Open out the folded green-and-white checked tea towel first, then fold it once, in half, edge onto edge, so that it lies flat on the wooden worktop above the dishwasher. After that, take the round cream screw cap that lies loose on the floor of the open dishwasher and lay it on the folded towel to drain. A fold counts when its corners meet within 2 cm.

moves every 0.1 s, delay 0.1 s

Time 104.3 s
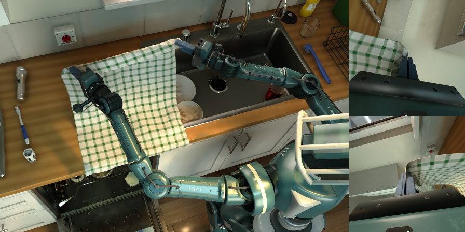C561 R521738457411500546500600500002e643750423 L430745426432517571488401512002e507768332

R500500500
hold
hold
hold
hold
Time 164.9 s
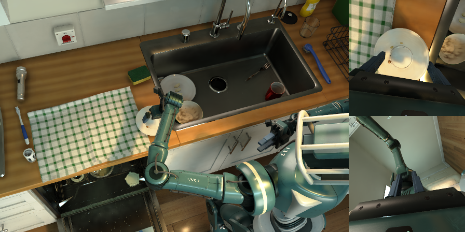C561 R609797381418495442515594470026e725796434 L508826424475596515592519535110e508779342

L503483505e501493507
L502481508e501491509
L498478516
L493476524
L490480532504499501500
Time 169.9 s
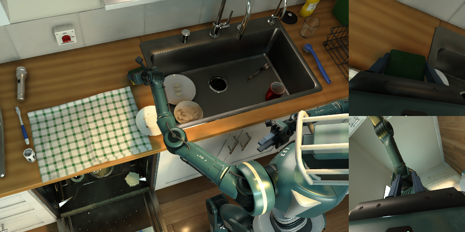C561 R609797381418495442515594470026e725796435 L484826485464569562586500551086e525786379

L500501500500500500497
hold
L500501500500500500497
hold
L500501500500500500497
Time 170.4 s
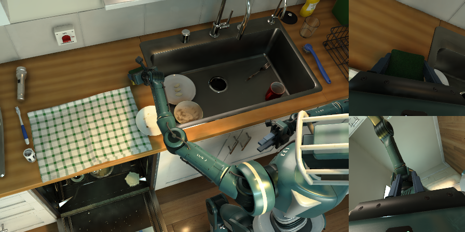C561 R609797381418495442515594470026e725796435 L484826486463569562586500551080e525786379

hold
L500501500500500499497
hold
L500501500500500500497
hold
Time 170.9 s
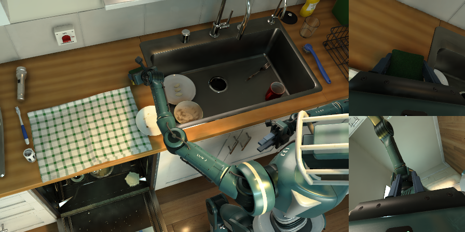C561 R609797381418495442515594470026e725796435 L484826486464569562586499551075e525787379

hold
hold
L501492497
L502483493
L504482485
L507488478
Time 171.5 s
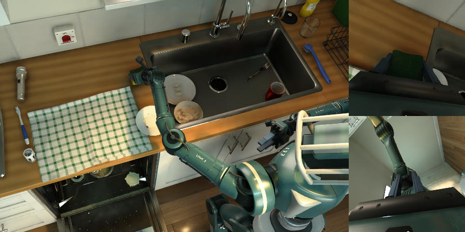C561 R609797381418495442516594470026e725796435 L484825485464569562586500551074e523786377

L510495470e477496467
L511499467
L511503468
L510506473
L506508483
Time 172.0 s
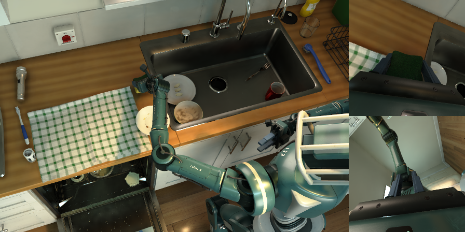C561 R609797381418495442515594470026e725796435 L489820471463569562586500551074e513785360

L503510491
L502512496
L501512497
L500508498
L500504499499500499500
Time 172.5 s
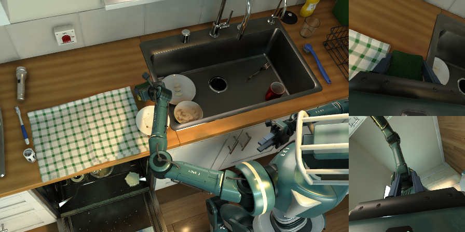C561 R609797381418495442516594470026e725796435 L492825465463569562586500551075e512786355

hold
hold
L500501500500500500529
hold
hold
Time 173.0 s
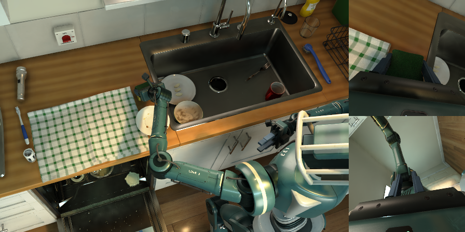C561 R609797381418495442515594470026e725796435 L492826464464570562586500550079e512787355

hold
hold
hold
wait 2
L502490497
L503481494
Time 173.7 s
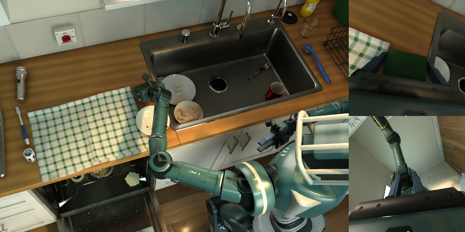C561 R609797381418495442516594470026e725796435 L492826464464570562586500550104e512787355

L504475493
L504476492
L503478488
L502478482500500500503
L500478471
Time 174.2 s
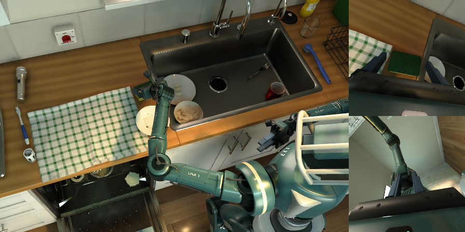C561 R609797381418495442515594470026e725796435 L494815460464570562586500550104e510783351

L499479460500500500503
L497481453
L496484451499499499500
L495489449496499498500
L494494447493498496500
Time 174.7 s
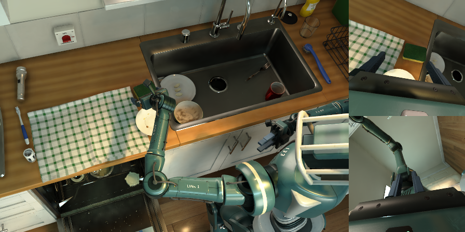C561 R609797381418495442515594470026e725796435 L494805440464569562586500551110e507778332

L492498444491498494500
L491501442491498494500
L491503441490498494500
L491503442490497493500
L491502442490497493500
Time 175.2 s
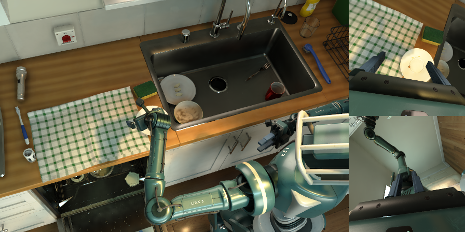C561 R609797381418495442516594470026e725796435 L491804411468580551584500554110e510772309

L491502441490497494500e514493464
L491502442490497494500
L491503442490498493500
L491503442490498493500
L492503443490497494500
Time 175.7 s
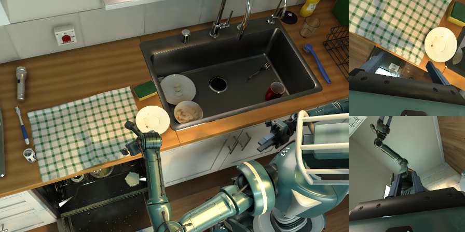C561 R609797381418495442515594470026e725796434 L487805380477591535582499558110e518768290

L493509447490497495500
L494518453492498495500e517496479
L495530462495499497500e517499480
L497539469e517501481
L499546474
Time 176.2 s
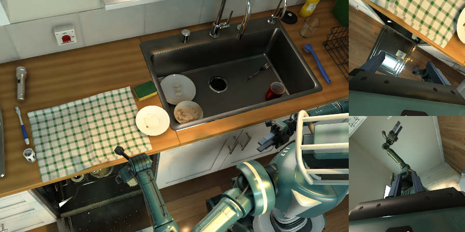C561 R609797381418495442516594470026e725796434 L485810356484596522580500561110e528766277

L499550477
L499552478
L500548479
L500530486e504503496
L500511495
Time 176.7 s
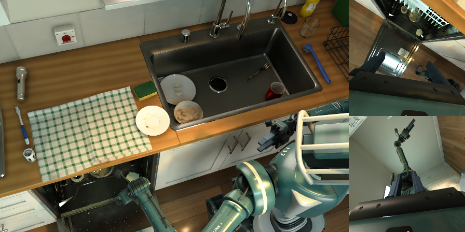C561 R609797381418495442516594470026e725796434 L484838342484597520579500561110e534765272

hold
hold
R500501500 L500501500
R500503500e500505499 L500503500e500504500
R500507500e500509499 L500507500e500508500
R500511500e500512500 L500511500e500512500
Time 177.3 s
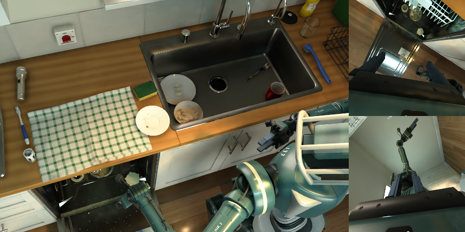C561 R609797381418495442515594470026e726797434 L484841341484597521579500561110e535767271

R500515500e500515500 L500514500e500515500
R500518500e500518500 L500517500e500518500
R500521500e500521500 L500521500e500520500
R500524500e500524499 L500525500e499522501
R500527500e500525499 L500527500e499522501
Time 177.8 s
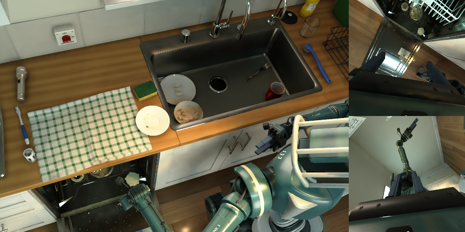C561 R609806381418495442515594470026e726805434 L484849341484597520579500561110e535775271

R500526500e500525499 L500526500e499522501
R500523500e500523500 L500523500e500522500
R500522500e500522500 L500522500e500523500
R500522500e500522500 L500522500e500522500
R500523500e500522500 L500522500e500522500
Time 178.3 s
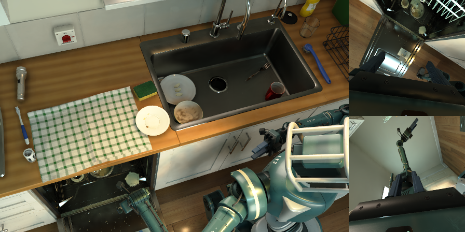C561 R609819381418495442515594470026e726818434 L484862341484597520579500561110e534787271

R500521500e500521500 L500520500e500522500
R500520500e500520500 L500519501e500521500
R500519500e500519501 L500519500e500520500
R500521500e500521501 L500522500e500522500
R500523500e500523500 L500523500e500523500
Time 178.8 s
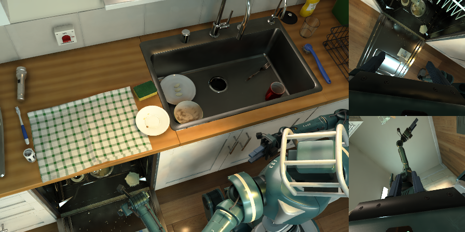C561 R609830381418495442515594470026e726829434 L484873341484597520579500561110e534798271

R500524500e500524499 L500524500e499523500
R500522500e500522500 L500522500e500522500
R500521500e500521500 L500521500e500522500
R500520500e500520500 L500520500e500521500
R500520500e500520500 L500520500e500520500
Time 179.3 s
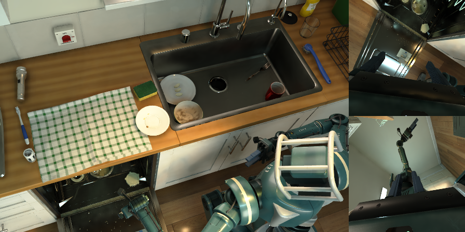C561 R609842381418495442515594470026e726841434 L484885341484597520579500561110e534809271

R500520500e500520500 L500520500e500520500
R500520500e500520500 L500520500e500520500
R500520500e500520500 L500520500e500520500
R500520500e500520501 L500520500e500520500
R500521500e500521501 L500521500e500521500
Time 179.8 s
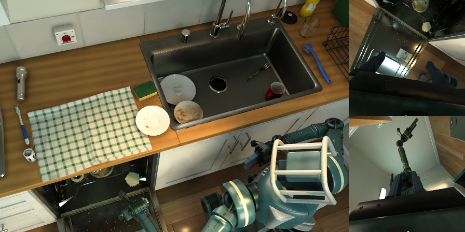C561 R609852381418495442516594470026e726851434 L484896341484597520579500561110e534820271

R500523500e500523500 L500523500e500523500
R500523500e500523500 L500523500e500523500
R500522500e500522500 L500522500e500523500
R500521500e500521500 L500521500e500522500
R500521500e500521500 L500521500e500521500
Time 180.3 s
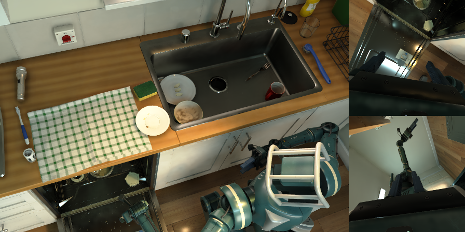C561 R609864381418495442516594470026e726863434 L484907341484597520579500561110e534831271

R500522500e500522500 L500522500e500521500
R500522500e500522500 L500522500e500522500
R500521500e500521500 L500521500e500522500
R500521500e500521500 L500521500e500521500
R500520500e500521500 L500520500e500521500
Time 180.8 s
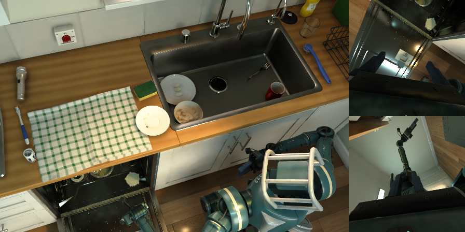C561 R609875381418495442516594470026e726874434 L484918341484597520579500561110e534843271

R500519500e500519501 L500518500e500521500
R500515499e499516502 L500515500e501521499
R500511500e500513502 L500512500e501516499
R500507500 L500508500e500508500
R500504500 Le500503500
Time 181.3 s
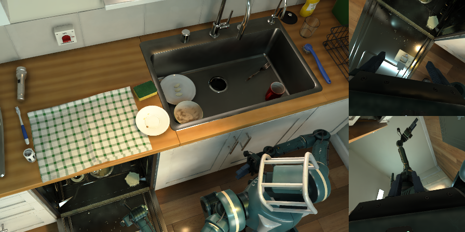C561 R609884381419495442516594470026e725883434 L484927341484597521579500561110e535853271

hold
hold
hold
L501519511503501502500
L501538523505502504500
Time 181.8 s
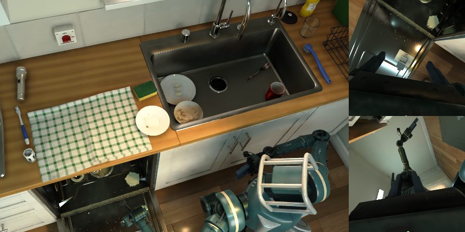C561 R609885381418495442515594470026e725884434 L484928341484596521579500561110e535854271

L502547529506502504500
L502546528507502504500e479513522
L502545529507502504500
L501544530507503505500
L502541532507503505500
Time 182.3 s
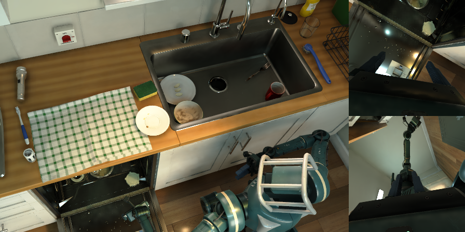C561 R609885381418495442516594470026e725885434 L484952356478592532582500558110e525859281

L501538532507502505500e477510542
L501532531506501504500e478506544
L502528528505501503500
L501524525504501502500
L500522527505501503500
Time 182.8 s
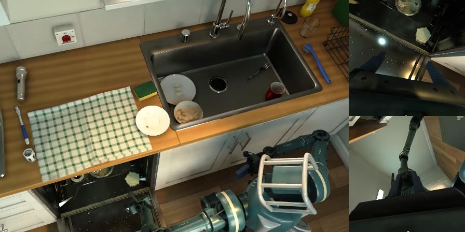C561 R609885381418495442516594470026e726884434 L485970372472586542583500555110e512863301

L500522527505501503500
L501524530505501503500e496518536
L501526534506501503500e499527534
L502531538506501503500
L502531541507501504500
